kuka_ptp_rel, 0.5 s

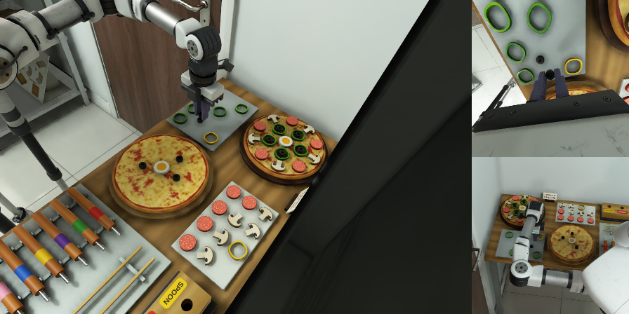R joints -55 95 86 107 84 93 82, 721 8 72, -1 0 -100, 71 -71 -1, 17. Torso joints 565. Base. Camera 669 -612 674, 17 59 -79, 98 -14 11

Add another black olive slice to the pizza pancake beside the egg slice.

PTP_REL {A1 8.94, A2 1.36, A3 -1.09, A4 11.57, A5 -1.87, A6 -1.22, A7 -30.91}
GRIP(15.7)
SET_torso({t1 -1.2})
